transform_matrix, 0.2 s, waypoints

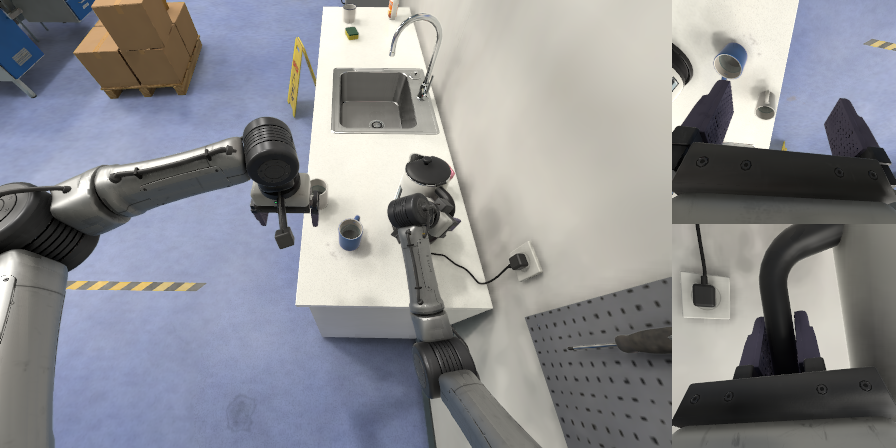R 579 -292 235, 22 -78 -58, 89 41 -20, 23. L 495 102 382, 0 0 -100, 0 100 0, 94. Camera 226 2 824, 49 1 -87, 2 -100 0
right matrix: -0.395 0.891 0.224 0.579 0.470 0.406 -0.784 -0.292 -0.789 -0.204 -0.579 0.235; gripper: 0.023
left matrix: -1.000 -0.001 -0.001 0.495 -0.001 1.000 0.001 0.102 0.001 0.001 -1.000 0.382; gripper: 0.094

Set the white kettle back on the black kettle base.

right matrix: -0.248 0.954 0.170 0.579 0.544 0.283 -0.790 -0.293 -0.801 -0.104 -0.589 0.227; gripper: 0.000
left matrix: -1.000 -0.001 0.000 0.496 -0.001 1.000 0.000 0.102 0.000 0.000 -1.000 0.382
